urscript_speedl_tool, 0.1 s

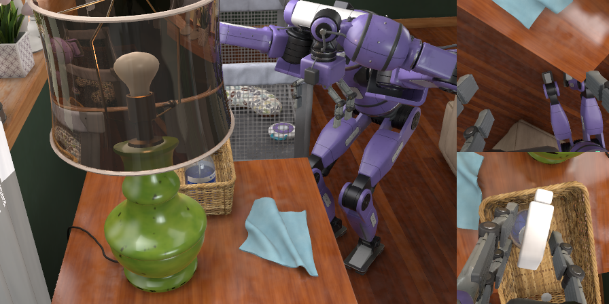R -106 771 1322, -10 94 -32, -95 0 30, 50. L 227 709 1295, 0 100 0, -75 0 66, 128. Camera 1652, -1 54 84, 100 2 0

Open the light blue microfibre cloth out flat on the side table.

speedl(in_tool([-0.003, 0.001, -0.136, 0.00, 0.00, 0.00]), a=5) # right
rq_move(155) # right
speedl(in_tool([0.000, 0.000, 0.000, 0.00, 0.00, 0.00]), a=5) # left
rq_move(0) # left
